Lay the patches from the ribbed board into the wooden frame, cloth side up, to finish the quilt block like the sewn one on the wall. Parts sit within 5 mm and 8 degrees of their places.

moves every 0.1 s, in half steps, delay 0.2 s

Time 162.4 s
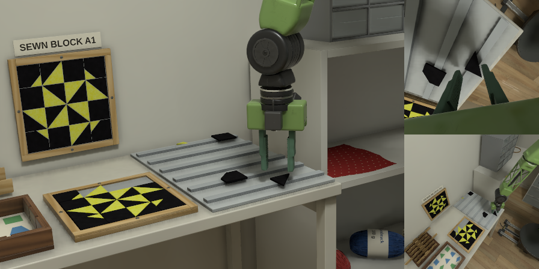C515 R534602541500600500596500471042e574432519

R500516500
R500514500
R500510500
hold
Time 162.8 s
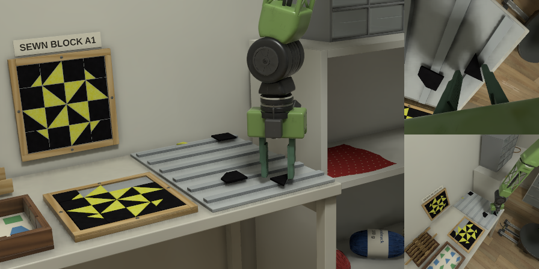C515 R534606541500600499596500471042e571434521

R500502500
R500500500502500499488
hold
hold
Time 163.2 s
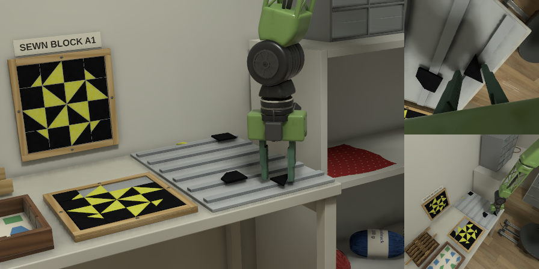C515 R534607541500600500596500471042e570435521

hold
hold
R500500500500500500495
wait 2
R500492500
R500482500
R496478500
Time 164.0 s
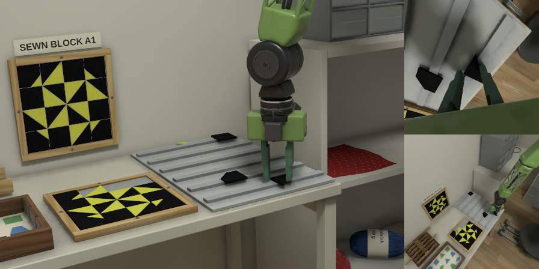C515 R534606541500600500596500471034e570435521

R487482501
R470490501
R451494498
R427498499
